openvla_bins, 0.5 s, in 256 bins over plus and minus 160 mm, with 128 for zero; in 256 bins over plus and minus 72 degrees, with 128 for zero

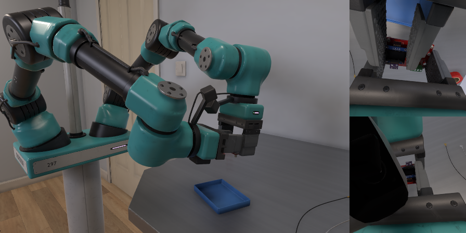R 125 54 508, 88 7 46, 45 19 -87, 26. L 146 68 543, -9 98 16, -44 -18 88, 69. Camera 274, -1 -98 -19

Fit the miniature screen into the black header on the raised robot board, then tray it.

128 132 129 128 128 128 36 128 128 128 128 128 128 152
